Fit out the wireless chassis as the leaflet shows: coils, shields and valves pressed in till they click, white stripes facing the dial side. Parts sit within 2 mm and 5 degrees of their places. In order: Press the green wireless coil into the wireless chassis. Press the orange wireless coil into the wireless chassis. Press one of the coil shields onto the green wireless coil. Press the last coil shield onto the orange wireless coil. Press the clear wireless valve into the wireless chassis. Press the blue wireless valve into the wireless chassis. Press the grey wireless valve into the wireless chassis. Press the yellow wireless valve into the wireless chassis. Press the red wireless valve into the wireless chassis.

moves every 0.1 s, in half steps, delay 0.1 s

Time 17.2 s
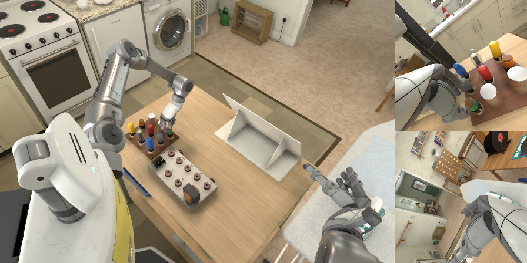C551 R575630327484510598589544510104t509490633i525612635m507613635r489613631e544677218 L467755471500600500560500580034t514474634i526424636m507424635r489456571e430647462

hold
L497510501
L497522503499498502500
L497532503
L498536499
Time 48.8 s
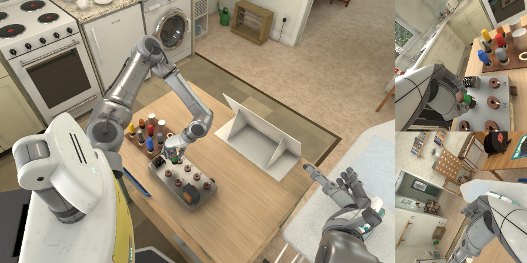C551 R575630327484510598589544510104t509490633i525612635m507613635r489613631e544677218 L477744415499599487599500489018t516466634i527432635m507431635r489453560e454642458

L510490453500538500500t503467486
L510492455500538500500t503467486
L508492454500538500500t503467486e569510473
L508494454500536500500t503467486e570510470
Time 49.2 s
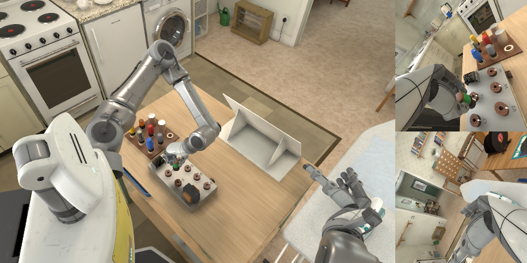C551 R575630327484510598589544510104t509490633i525612635m507613635r489613631e544677218 L479742405495599488592500461019t516466634i527432635m507431635r489453560e467645455

L507504456500534500500t503467486e571514466
L504518463500530500500t503467486e563526467
L504530478500518500500t502474490i497514495m499513494
L498534493t502477492i497513496m499511496
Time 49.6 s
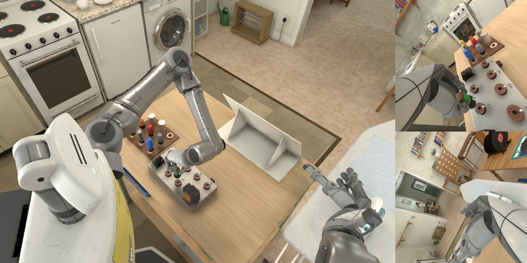C551 R575630327484510598589544510104t509490633i525612635m507613635r489613631e544677218 L481744396492599489580500440018t516466634i527432635m507431635r489453560e481648448

L498522499t502477492
L496508501500500500500t502475491i497514495m500512495
Lt502476491i498514495
Lt502477491m500511495
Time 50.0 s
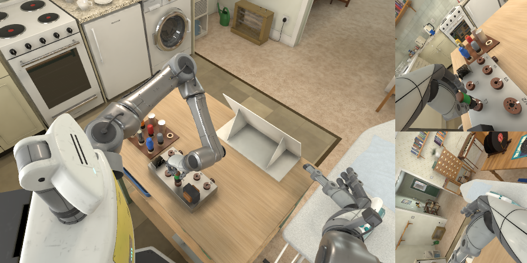C551 R575630327484510598589544510104t509490633i525612635m507613635r489613631e544677218 L481749396491599490578500438019t516466634i526431635m507431635r489453560e483652447

Lt502477492i498513496
L499506497503496499500t502476492
L496514499505492498500t502476492
L496522499503494497500t502476492
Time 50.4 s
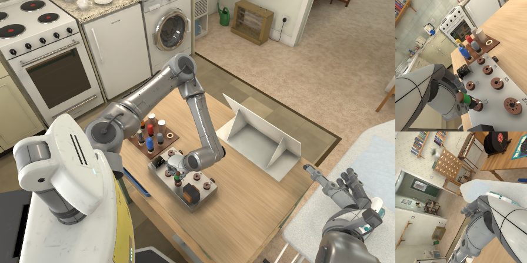C551 R575630326484510598589544510104t509490633i525612635m507613635r489613631e544677218 L481750395492599491579501439019t516467634i526431635m507431635r489453560e484653447

L498526499t502476492
L498528499t502476492
L497526497t502476492
L497524497t502476492
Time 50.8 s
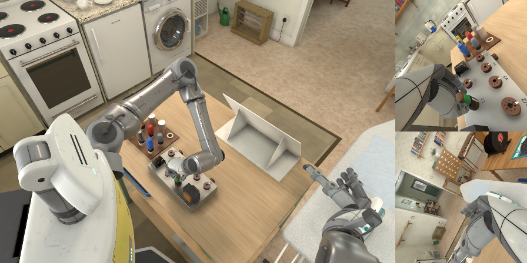C551 R575630327484510598589544510104t509490633i525612635m507613635r489613631e544677218 L481755396493599492580501440019t516467634i526432635m507431634r489453560e484657446

L496528499t503472489m499512495
L496528499t503469487i498515495m499514495
Lt504466485i497517494m499515494
Lt504466485
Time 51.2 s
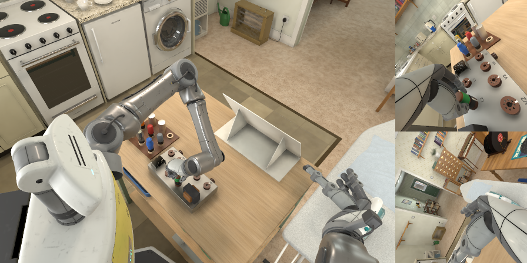C551 R575630326484510598589544510104t509490633i525612635m507613635r489613631e544677218 L481756395493599492580501440018t516466633i526431635m507431633r489453560e485657446

Lt504466486
L496524499t504467486
L496514499t504467486
L496504499t504467486
L496498499t504466486
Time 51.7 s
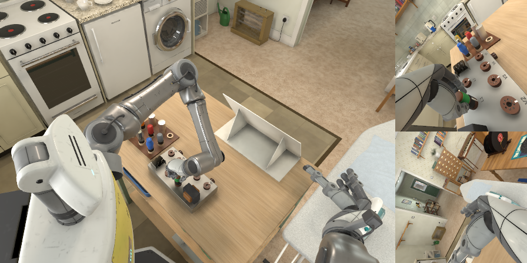C551 R575630326484510598589544510104t509490633i525612635m507613635r489613631e544677218 L481755395493599492580501440018t516466633i525431635m507431633r489453560e485657446

L496494499t504466486
L496492499t504466486
L496494499t504466486
Lt504466485m499516493
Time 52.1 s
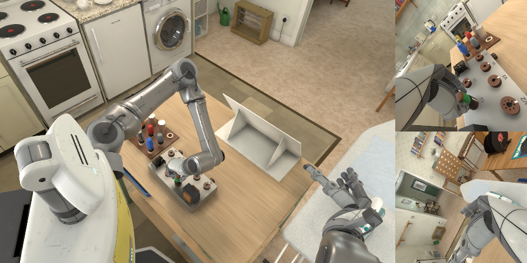C551 R575630327484510598589544510104t509490633i525612635m507613635r489613631e544677218 L481755396493599491580500440019t516466634i525431635m507431634r489453560e484657446

Lt504466485
Lt503474490i498513496m500512495
L496498499t501491498i499505499m500504499
L496502499t500501500i500499500m501500500
Lm500499500
Li500499500m500499500
Lt500500499i500499500m500499500
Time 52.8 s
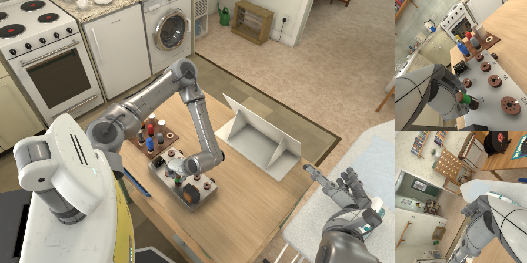C551 R575630326484510598589544510104t509490633i525612635m507613635r489613631e544677218 L481755396493599491580500440023t515469634i526429635m507430634r489453560e484657446

Lt500502500i500497500m500497500
Lt499506500i500494500m500494500r500501503
Lt499507500r500503506
Lt499504500i500498500r500503507
Lm500500501r500502507
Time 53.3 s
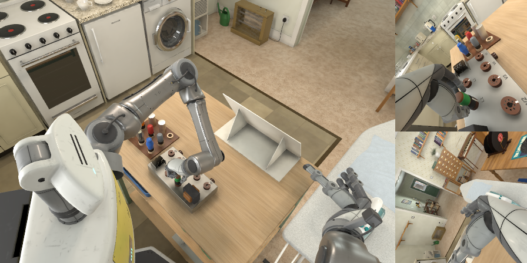C551 R575630327484510598589544510104t509490633i525612635m507613635r489613631e544677218 L481755396493599491580501440033t515474634i526424635m507424635r489455563e484657446

hold
L500500500r500500503
hold
Lr500500501
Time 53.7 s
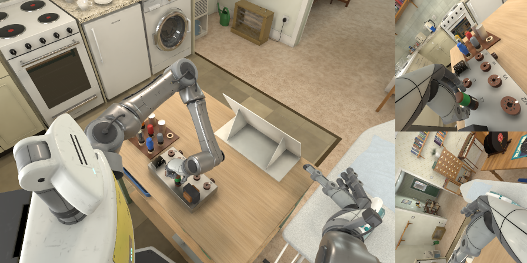C551 R575630327484510598589544510104t509490633i525612635m507613635r489613631e544677218 L481755396493599491580501440035t514475634i526424635m507424636r489457570e484657446

hold
hold
L496480499
L496458501
L494432504
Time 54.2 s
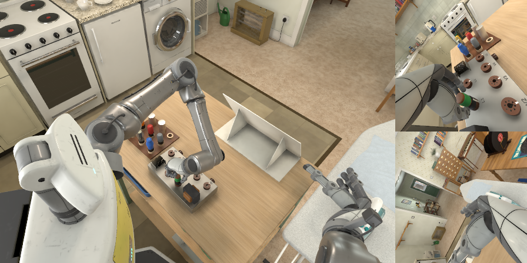C551 R575630327484510598589544510104t509490633i525612635m507613635r489613631e544677218 L481753396493599491580500440035t514475634i526424635m507424636r489457571e484656446

L488420517502498501500e469438517
L469442546503496499500
L452476576503494499500
L440498591503494499500
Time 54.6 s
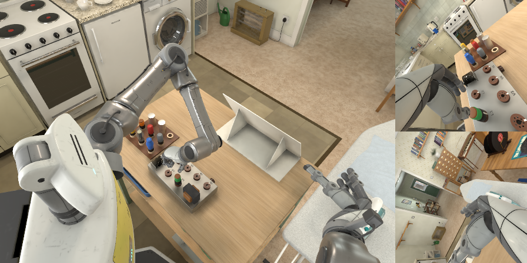C551 R575630326484510598589544510104t509490633i525612635m507613635r489613631e544677218 L475740405494600492582500442034t514475634i526424635m507424636r489457571e469643454

L439502595503494499500
L439504595504494499500
L441504594505494498500
L442504592505494498500
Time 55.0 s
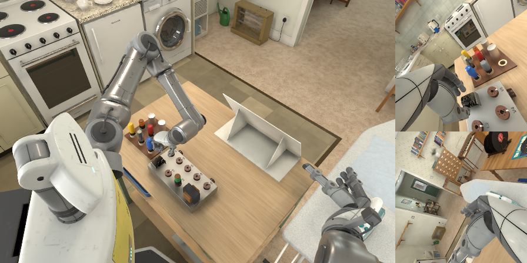C551 R575630327484510598589544510104t509490633i525612635m507613635r489613631e544677218 L465741423495600493584500446034t514475634i526424635m507424636r489457571e450638459

L442502592504494499500
L439502593504494499500
L441502594505494498500
L441504594505494498500
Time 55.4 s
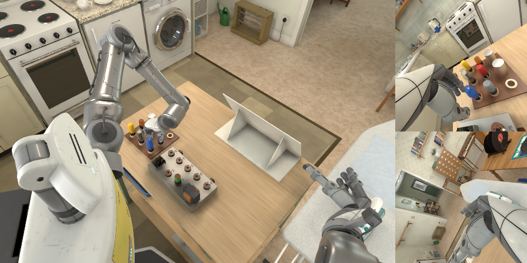C551 R575630327484510598589544510104t509490633i525612635m507613635r489613631e544677218 L453742443497600495586500449034t514475634i526424635m507424636r489457571e428632459

L442504592505494498500
L442502592505494498500
L440502591505494498500
L441502594505494498500
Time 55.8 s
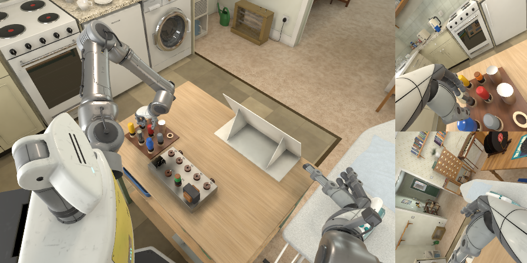C551 R575630327484510598589544510104t509490633i525612635m507613635r489613631e544677218 L441743463499600497588500453034t514475634i526424635m507424636r489457571e413628456

L443504590504494499500
L447512583504494499500
L456524569505496498500
L473532539
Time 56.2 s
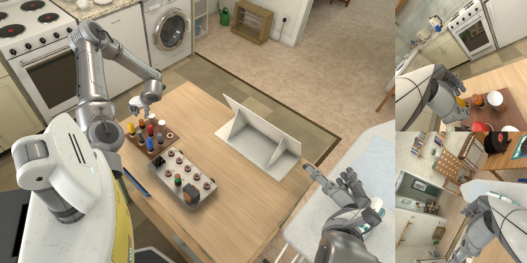C551 R575630327484510598589544510104t509490633i525612635m507613635r489613631e544677218 L430746482500600499590500457034t514475634i526424635m507424636r489457571e407626454

L490534511
L501522498
hold
L499498496500498500500
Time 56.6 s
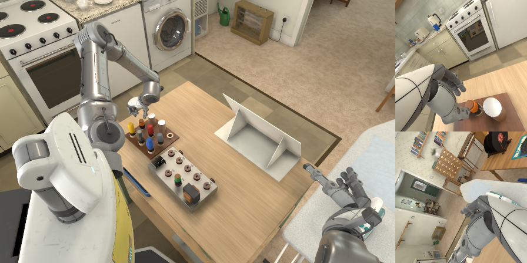C551 R575630327484510598589544510104t509490633i525612635m507613635r489613631e544677218 L428752486500600500590500457034t514475634i526424635m507424636r489457571e411628456

hold
hold
L499512497
L499528496502498501500
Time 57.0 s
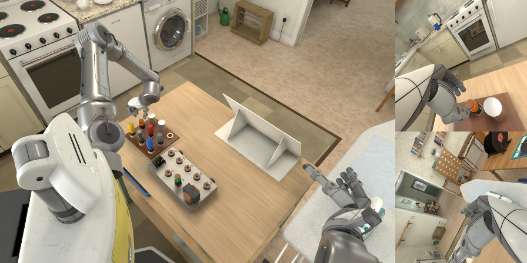C551 R575630327484510598589544510104t509490633i525612635m507613635r489613631e544677218 L428752486500600500591500458034t514475634i526424635m507424636r489457571e411628456

L501542496
L499548496500498500500
L499540497
L499526497i500501500m500502500
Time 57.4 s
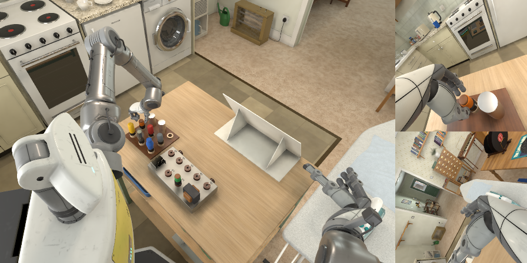C551 R575630327484510598589544510104t509490633i525612635m507613635r489613631e544677218 L429761485500600500591500459034t514475634i526424635m507424636r489457571e417634459

L499512497t501496501i500505500m500505500
L499506497m500505500
Lt501496500i500505500m500506500
Lt501495500i500505500m500506500
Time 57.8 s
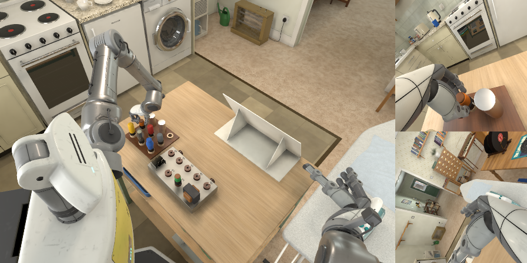C551 R575630327484510598589544510104t509490633i525612635m507613635r489613631e544677218 L429764486500600500591500459027t515472635i526429635m507429636r489457571e420636460

Lt501495500i500505500m500506500
Lt500501500i500505500m500500499
Lt501493498i499503499m500505498
Lt502478493i498508497m499511495r500500498
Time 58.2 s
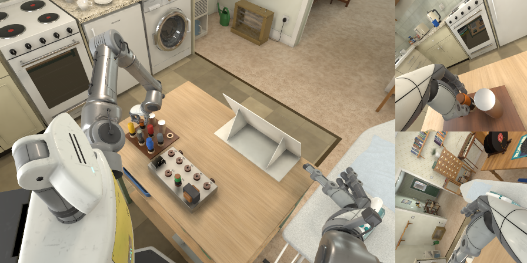C551 R575630327484510598589544510104t509490633i525612635m507613635r489613631e544677218 L429764486500600500591500459022t515471635i526433636m507432635r489457571e420636460

Lt503471490i498511496m499513495r500500497
Lt503473491r500500497
Lt502474491i499512496m500513495r500500497
Lt502475492r500500497
